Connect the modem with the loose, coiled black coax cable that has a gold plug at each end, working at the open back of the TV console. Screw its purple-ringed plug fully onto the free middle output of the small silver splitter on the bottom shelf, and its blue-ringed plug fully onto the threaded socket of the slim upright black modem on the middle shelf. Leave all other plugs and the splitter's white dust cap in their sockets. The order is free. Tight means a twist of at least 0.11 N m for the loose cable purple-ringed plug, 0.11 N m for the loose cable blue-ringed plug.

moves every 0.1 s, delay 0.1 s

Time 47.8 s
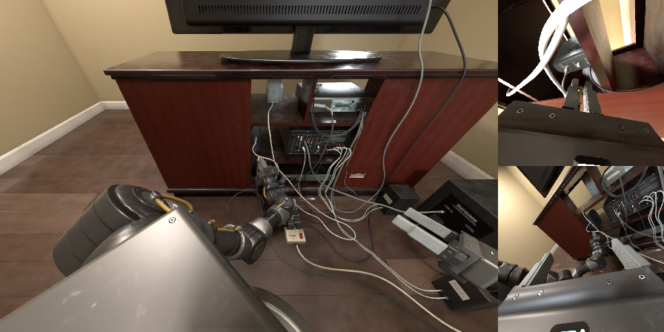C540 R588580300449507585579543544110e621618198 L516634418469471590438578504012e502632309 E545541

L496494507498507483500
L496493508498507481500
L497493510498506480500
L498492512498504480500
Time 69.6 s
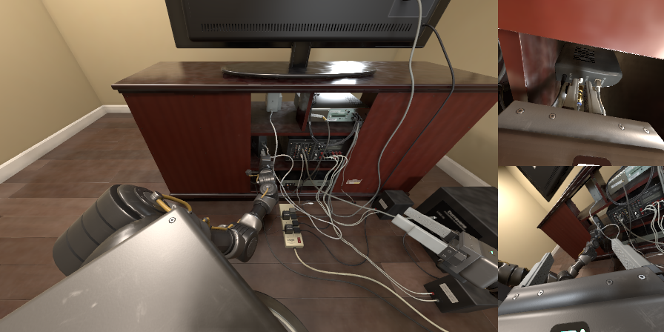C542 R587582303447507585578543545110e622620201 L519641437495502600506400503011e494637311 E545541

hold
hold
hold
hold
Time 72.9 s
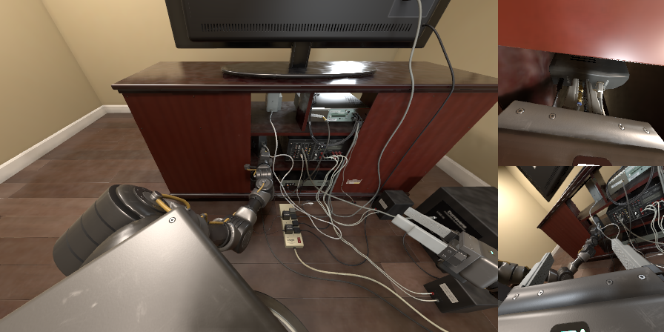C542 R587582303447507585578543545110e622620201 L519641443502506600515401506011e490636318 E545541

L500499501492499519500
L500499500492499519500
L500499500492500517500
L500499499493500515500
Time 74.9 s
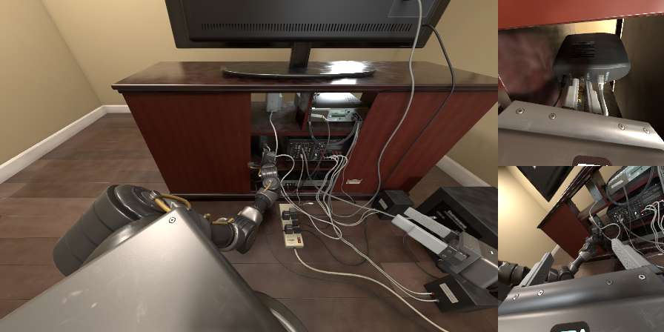C542 R587582303447507585578543545110e622620201 L522641440497512599525404512011e494634317 E545541

L501500501507498486500
L501500501505499490500
L500500500503500494500
hold
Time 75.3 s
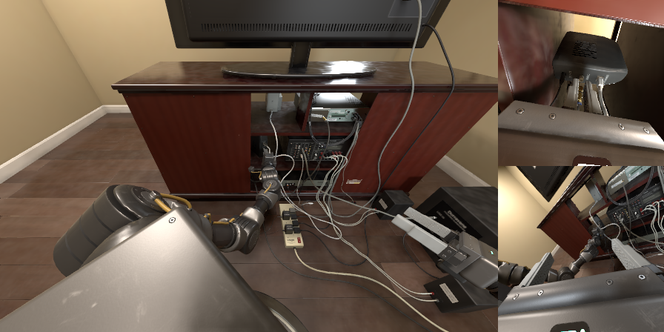C542 R587582303447507585578543545110e622620201 L523641441496504600508400504011e496634316 E545541

hold
hold
L499499502
L498499504
L498499505
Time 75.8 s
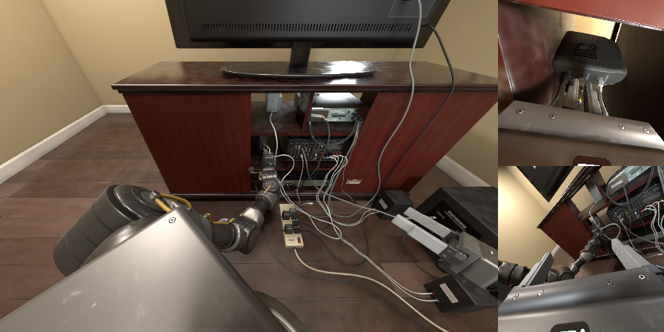C542 R587582303447507585578543545110e622620201 L522641441496503600507400503011e495634316 E545541

L498500504
L498500504
L498500504
L498499503
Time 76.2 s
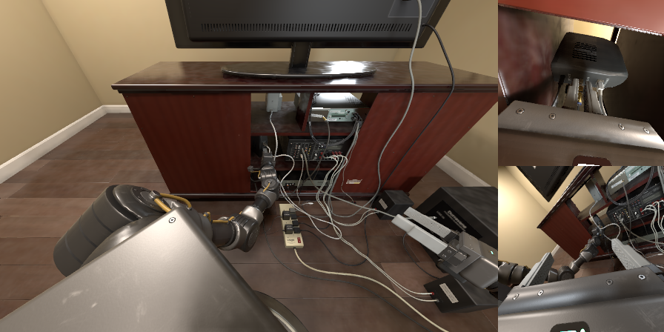C542 R587582303447507585578543545110e622620201 L521641443496503600507400503011e495634318 E545541

L499499503
L499500503
L498500503
L498500503
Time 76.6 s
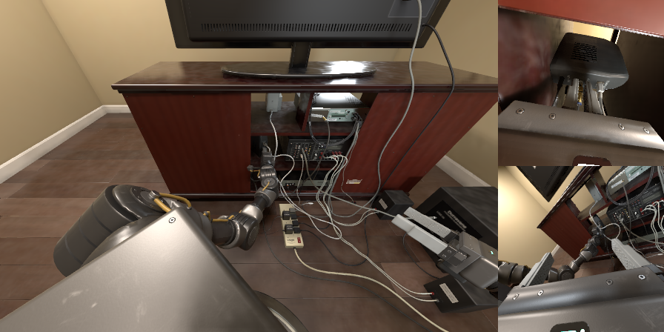C542 R587582303447507585578543545110e622620201 L521641444497503600507400503011e495633319 E545541

L498499504
L498499504
L497499504
L498499503500500500500
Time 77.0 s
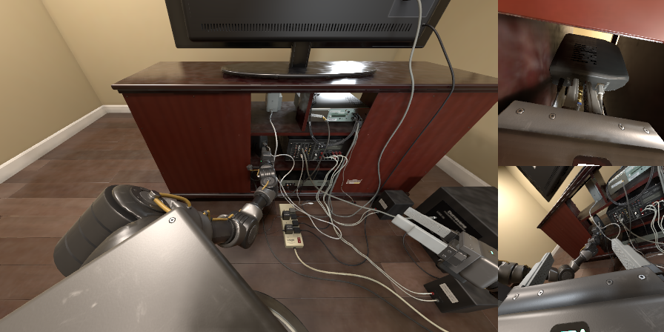C542 R587582303447507585578543545110e622620201 L520641445496503600507400504011e495633320 E545541

hold
hold
hold
L500499500497500506500
L500499500494500512500
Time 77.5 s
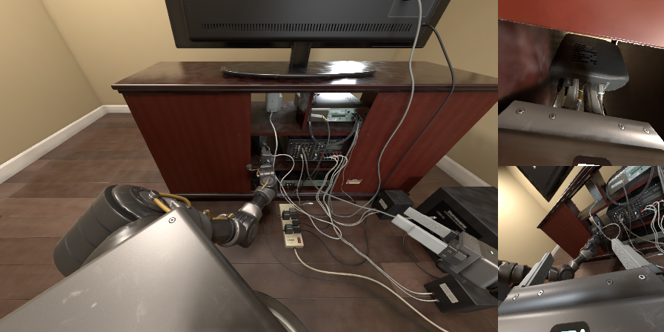C542 R587582303447507585578543545110e622620201 L520641446497503600507400504011e494632320 E545541

L500499500491500517500e496499505
L500499500491500518500
L500499500490500518500
L500499500490500518500
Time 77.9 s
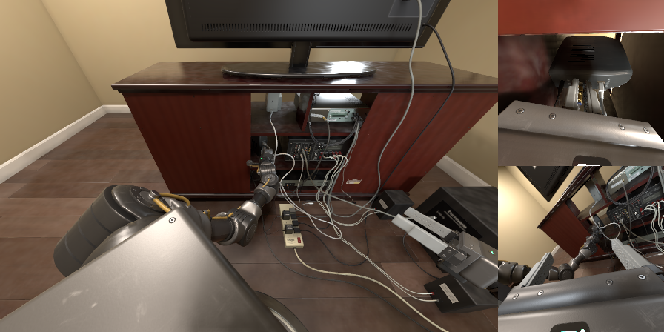C542 R587582303447507585578543545110e622620201 L520640446495512599526404513011e493632322 E545541

L500499500490500518500
L500499500491500517500
L500500498494501512500
L499500496497503506500
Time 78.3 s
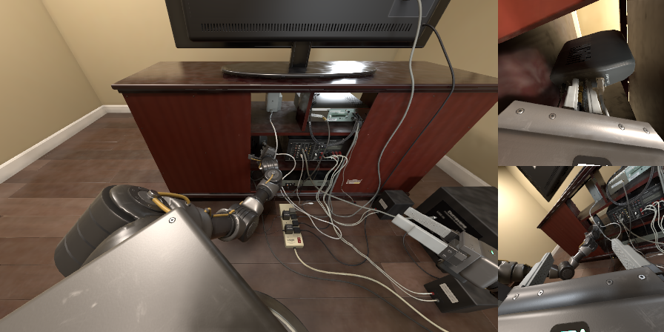C542 R587582303447507585578543545110e622620201 L520640446491523597548416525011e494630325 E545541

L497500493498505502500
L495500491498507501500
L494500489499508501500
L494501487499510501500
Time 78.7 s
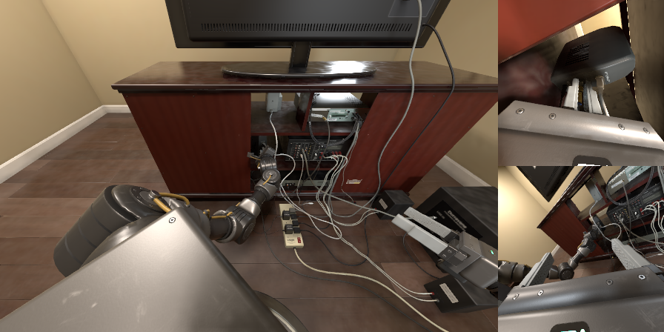C542 R587582303447507585578543545110e622620201 L519640443496526597555420524011e490633323 E545541

L493500485499510501500
L493500484499511502500
L492500484499510502500
L493500484500510502500
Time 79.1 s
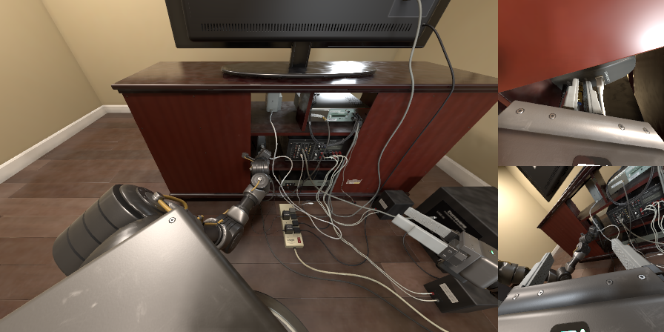C542 R587582303447507585578543545110e622620201 L517640438509527596559421517011e480639318 E545541

L493501485500509502500e471508491
L494500488500507502500
L495501491500505501500
L496501493500503501500
